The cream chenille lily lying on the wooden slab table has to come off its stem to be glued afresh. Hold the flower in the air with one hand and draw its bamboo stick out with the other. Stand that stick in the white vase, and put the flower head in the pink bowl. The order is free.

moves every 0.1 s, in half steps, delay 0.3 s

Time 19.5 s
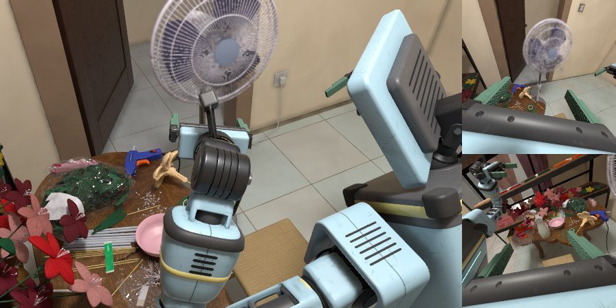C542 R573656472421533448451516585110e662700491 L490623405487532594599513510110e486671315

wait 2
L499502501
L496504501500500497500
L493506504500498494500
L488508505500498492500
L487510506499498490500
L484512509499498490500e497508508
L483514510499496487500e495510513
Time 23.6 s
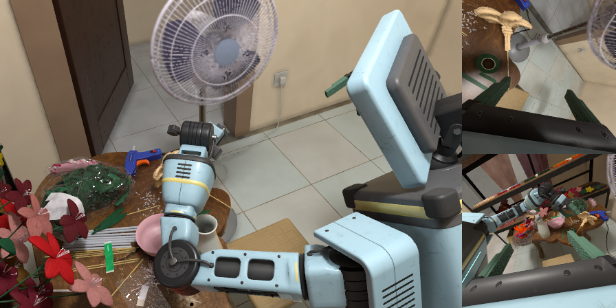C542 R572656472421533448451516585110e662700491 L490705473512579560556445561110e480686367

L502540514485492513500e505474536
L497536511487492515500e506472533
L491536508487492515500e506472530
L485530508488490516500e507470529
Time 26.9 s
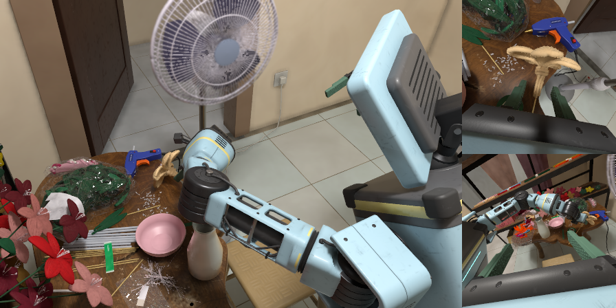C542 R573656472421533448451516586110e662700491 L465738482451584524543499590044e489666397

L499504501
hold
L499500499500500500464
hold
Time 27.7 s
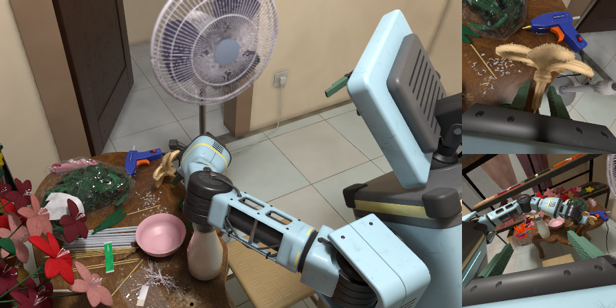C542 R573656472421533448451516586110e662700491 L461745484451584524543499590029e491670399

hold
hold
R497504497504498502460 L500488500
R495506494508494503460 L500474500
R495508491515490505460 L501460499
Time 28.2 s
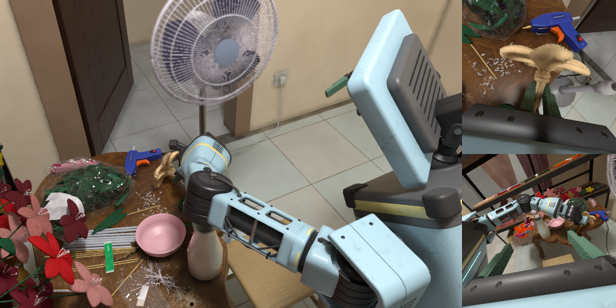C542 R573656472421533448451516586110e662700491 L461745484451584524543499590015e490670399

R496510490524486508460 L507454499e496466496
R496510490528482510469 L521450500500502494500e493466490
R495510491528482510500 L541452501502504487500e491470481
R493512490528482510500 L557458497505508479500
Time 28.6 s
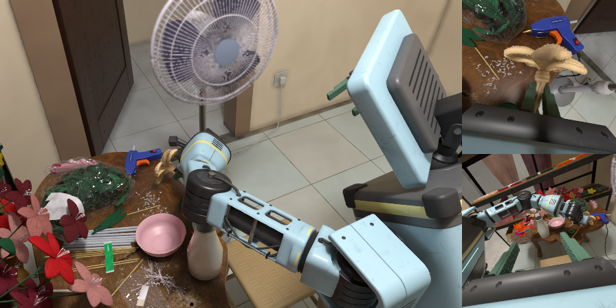C542 R572658471422534447447509584076e661700491 L461740484451584524543499590014e490668398

R492514488528482510500 L568466498506510473500
R491516487528482510500 L574472498506510471500
R491516487528482510500 L575474499506510468500
R492516485528480510500 L575472499506510468500
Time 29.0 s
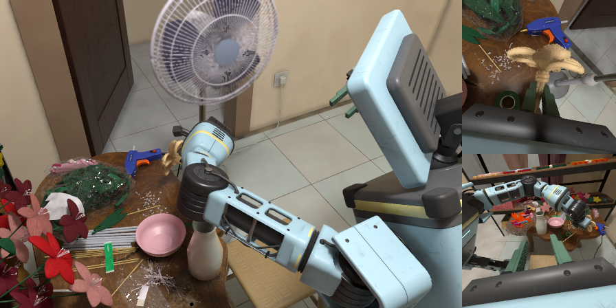C542 R571660469427540445436488576045e658699491 L470730483460587527546493589013e488661394

R489516485528480510500 L575472499507512469500
R489518485528482510500 L574472501507510469500
R489518485528482510500 L575470502507510469500
R491516487528482510500 L576470504507510469500e496498490
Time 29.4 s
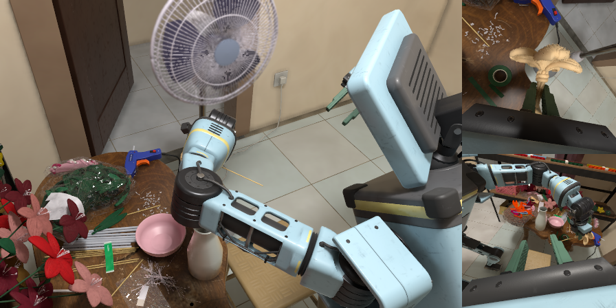C542 R569663466432546444428468561045e655698490 L486724483483593533549479585012e485660389

R492516488528482510500 L575470502507512469500
R492514488528482510500 L573468504507512469500
R491514490528482510500 L575468505506510468500
R492512491528482510500 L569468508507510469500
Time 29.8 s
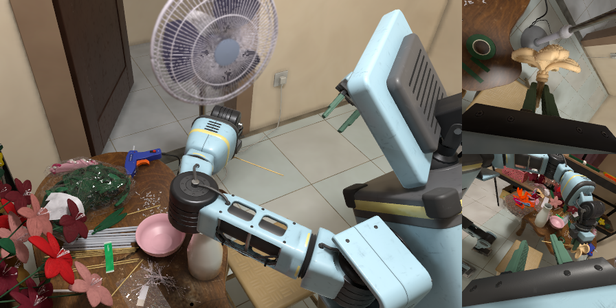C542 R566667463436553445424451542045e652697490 L502717483507592539548463579011e484660387

R493514490528482510500 L566470507507510469500
R493512493529482511500 L559474506506510471500
R493510493529482511500 L551476505506510473500
R495508494526484508500 L538480503505508482500
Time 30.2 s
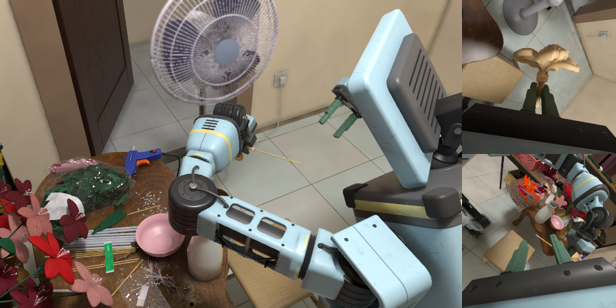C542 R565670460439560448423439519045e649696490 L518710485531585542544448573011e484662386

R496508496524484508500 L528486501503504489500
R496508496520488507500 L515492502502502493500
R496506496513492505500
hold
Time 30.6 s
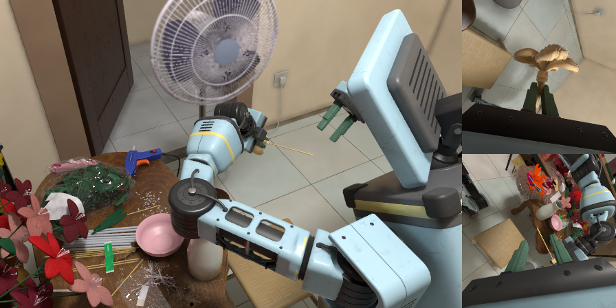C542 R563673459441566453427431495045e648694490 L529705486549576543538437568011e484665387

hold
R500500500
L500500500
R499504499
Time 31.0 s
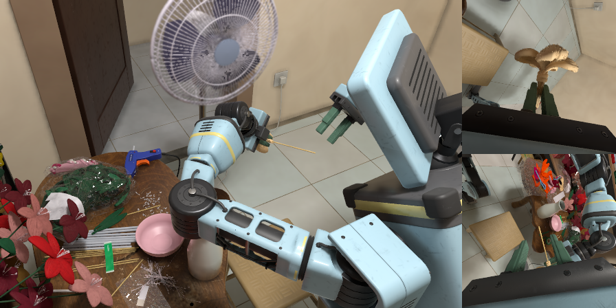C542 R562674458441568456431430483045e647693490 L531704486551574543537436567010e484666388

R489514491
R475524482
R466532477
R464536476
R470532479499502499500
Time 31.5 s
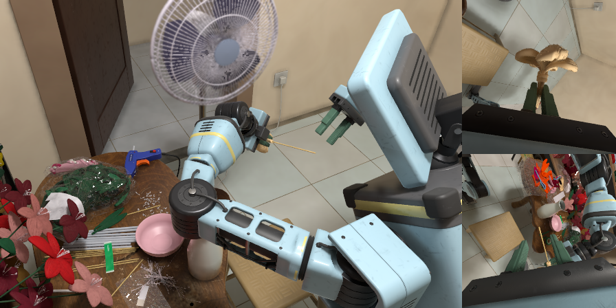C542 R562675458441568456431430484045e646694490 L531704486551574543537436567010e484666388

R477522483e482516486
R488512490500500500500
hold
hold
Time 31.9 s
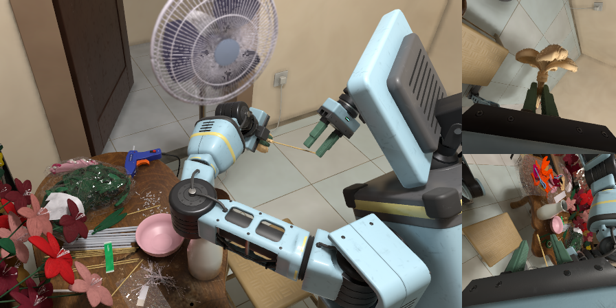C542 R554682452441568456430430484045e642697487 L531704486551574543537436567010e484666388

R500500500500500500460
R499500501500500500460
R499500501500500500465
R500500500
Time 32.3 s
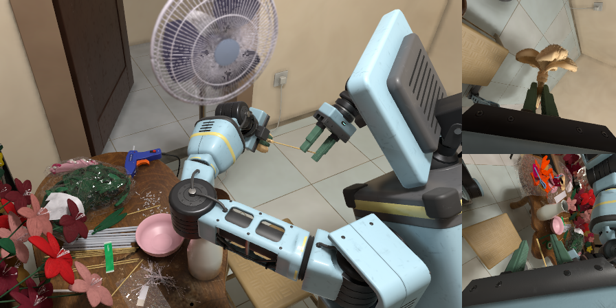C542 R553684451442568456430430484045e641699486 L531704486551574543537436567010e484666388

hold
hold
hold
hold
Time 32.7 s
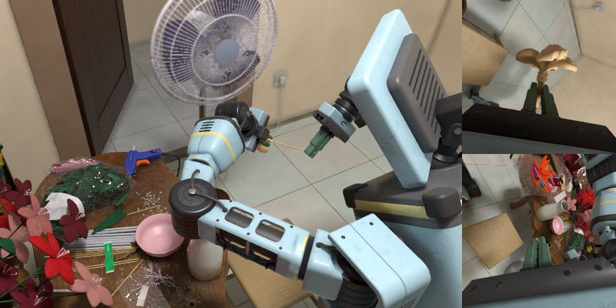C542 R553684451442568456430430484002e641699486 L531704486551574543537436567010e484666388

R503498497
R506496492
R512492486
R515488481
R521484473
R527480467
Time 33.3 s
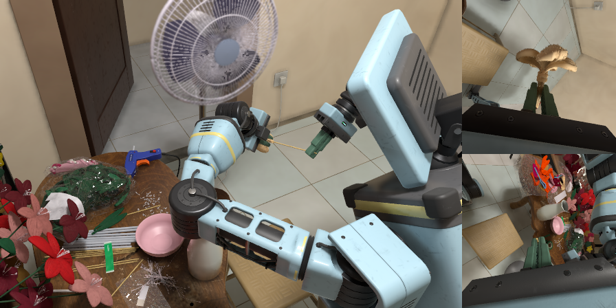C542 R553684450441568456430430484002e641699486 L532704486552574543537436567010e484666388

R532476460
R535474458
R533476459
R529482466
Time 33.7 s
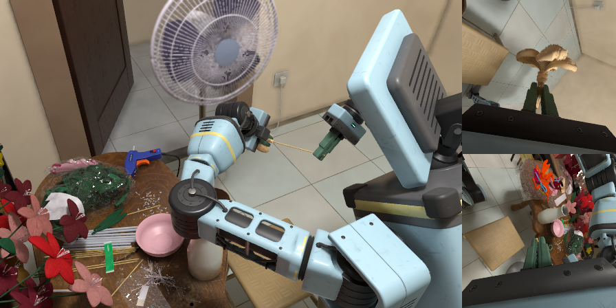C542 R558680445441568456430430484002e641698486 L531703486552574543537436567010e484666388

R517490480
hold
hold
hold
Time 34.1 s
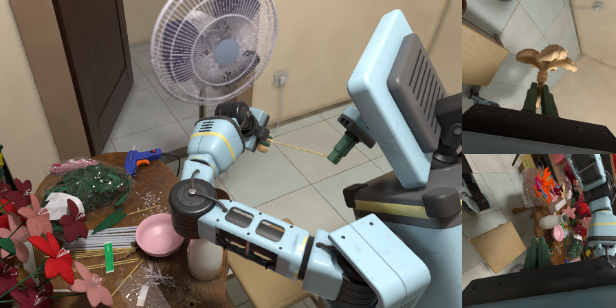C542 R565676437441568456430430484002e641696487 L531704486551574543537436567010e484666388

R492492497496502501500 L483498494503502503500
R483486494489504499500 L464496487505504509500
R475480490482508498500 L448496482509510513500
R471476489475512499500 L437494479513514518500e486492464
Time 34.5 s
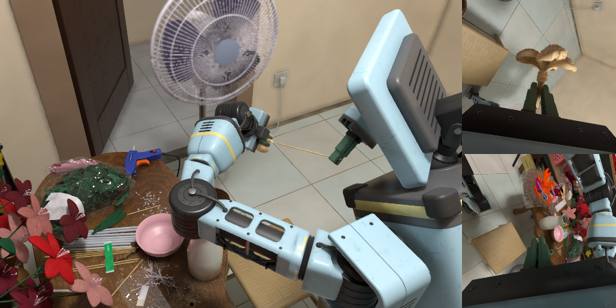C542 R565675436441568456430430485002e641696487 L531704486551574543537436567010e484666388

R467474487469514501500 L428496474515516522500
R462472485467514500500 L419494471516518523500
R458470484467512500500 L419498468516518523500
R453468484467514500500 L418498464516518523500
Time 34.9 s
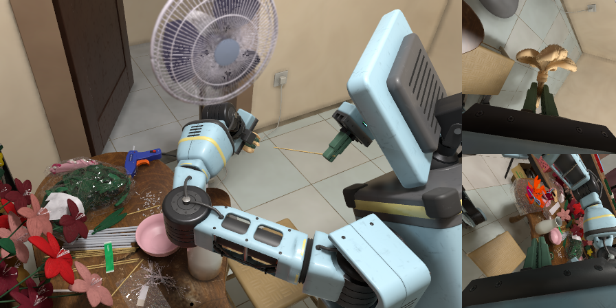C542 R559671434439561450429429501002e637696486 L519703482546576545549435558010e482665382

R451468482467514500500e464512473 L420502459516518523500
R451468482467514500500e463514471 L421504458516516523500
R447470483466514501500 L423508457516516523500
R447472483466514501500 L426510454516518523500
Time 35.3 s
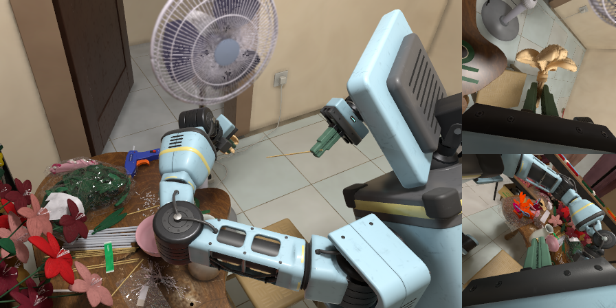C542 R549664430433548443430433525002e631698482 L501702474539578549568440542010e479666372

R448476482467514500500 L430512450516518523500
R447478483467514500500 L432516446516518523500e497502440
R446480485467514500500 L438520443516518523500
R446482485467514500500 L442522442516518523500
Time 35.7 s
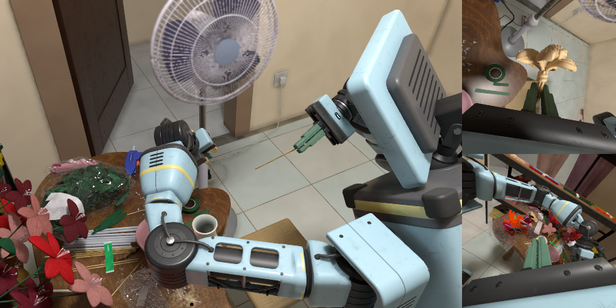C542 R538658427427533440434442548002e623701475 L485704464532578554582449525010e477667360

R447484483467514500500e483502478 L445526439516518523500
R447486483467514500500e492492494 L449528438516518523500
R448488485467514500500e492492497 L455532436517518525500
R450492486467514500500e488498490 L458536433517518522500
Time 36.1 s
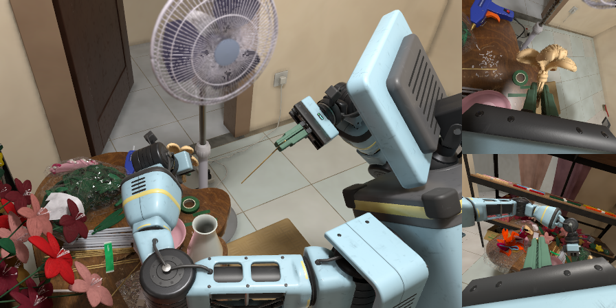C542 R528654423422521441439455565002e617703468 L472708453527576559591460510010e477669346

R452494489467514500500e488502487 L464536433517518522500
R457496491467514500500e489504485 L468536435516516523500
R462498491467514500500e491506484 L474534442516516523500
R469500493470512500500e491508484 L480530451513516520500
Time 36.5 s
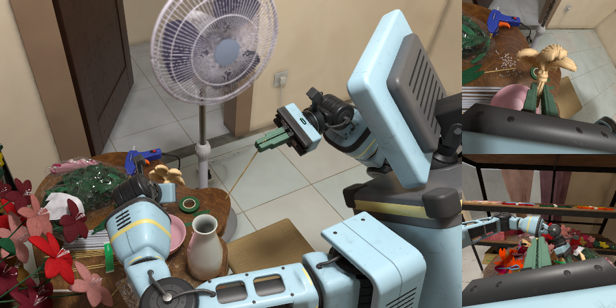C542 R516652420416507446446473580002e614702466 L462715439522573565597477493010e479670332

R476500495477508499500e491506487 L486524461509512516500
R482500495486506499500e491502490 L489518470507508510500
R489500497 L494510484
hold
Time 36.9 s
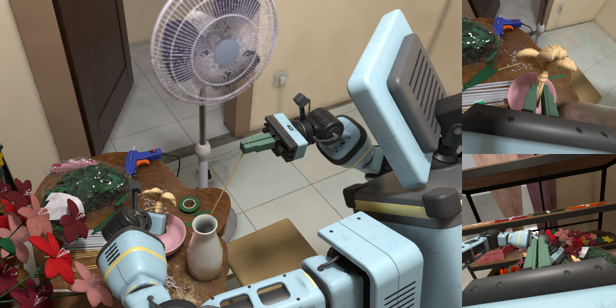C542 R507651418411495455455496589002e612703463 L456723425519568571597496478010e482668322

hold
L500500500500500500500
hold
R500502500
R494516497500500497500e505494509 L500510500
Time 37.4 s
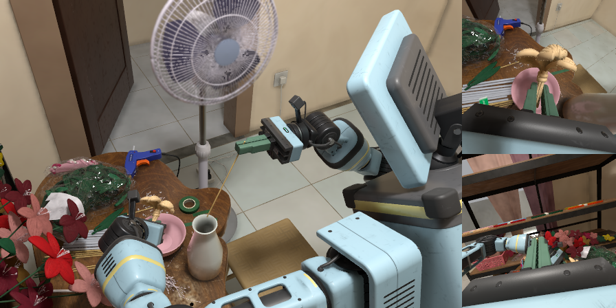C542 R505651417410493457457500590002e611703461 L455724422518567572597500476010e483668319

R488534492e508492515 L500518500
R482552492502500496500e507502507 L500524500
R478564490503500494500 L500526500
R474576489503500492500 L500526500
R472582485503500492500 L501526499
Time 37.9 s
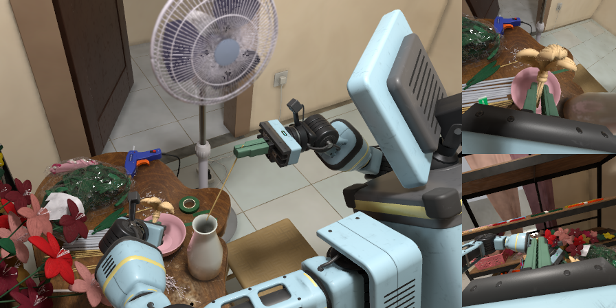C542 R504653417410494457457500590002e612702463 L455726422518567572597500476010e483668319

R474584486505500490500 L501526499
R474584486505500490500 L500526500
R475584487503500492500 L500526500
R476582489503500492500 L500526500
